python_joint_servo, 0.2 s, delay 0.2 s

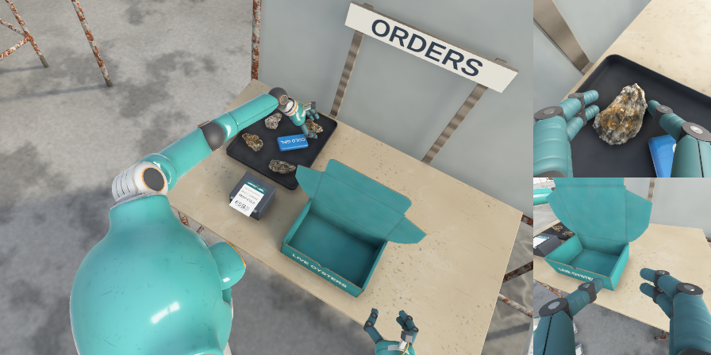R joints 25 45 12 109 86 -76 56, 494 -255 1005, 49 72 -50, 83 -56 0, 50, tips 0 -34 145, 12 33 147, -12 33 147. L joints 54 44 -10 35 70 -53 37, 688 470 824, 64 -20 -75, -41 -90 -11, 66, tips 0 43 145, 12 -41 147, -12 -40 146. Torso joints 477. Base. Camera 82 -283 2031, 25 44 -86, 91 -40 5
right.servo_j([0.431, 0.788, 0.203, 1.908, 1.509, -1.331, 0.983])
right.gripper.move(0.050)
right.move_thumb(0.000, -0.034, 0.145)
right.move_index(0.012, 0.033, 0.147)
right.move_middle(-0.012, 0.033, 0.147)
left.servo_j([0.946, 0.772, -0.172, 0.616, 1.225, -0.919, 0.650])
left.gripper.move(0.066)
left.move_thumb(0.000, 0.043, 0.145)
left.move_index(0.012, -0.041, 0.147)
left.move_middle(-0.012, -0.040, 0.146)
torso.move(0.477)
base.move(0.000, 0.000, 0.000)

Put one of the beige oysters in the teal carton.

right.move_thumb(0.000, -0.035, 0.146)
left.servo_j([0.946, 0.771, -0.173, 0.613, 1.223, -0.916, 0.651])
left.gripper.move(0.057)
left.move_thumb(0.000, 0.038, 0.145)
left.move_index(0.012, -0.036, 0.146)
left.move_middle(-0.012, -0.036, 0.146)
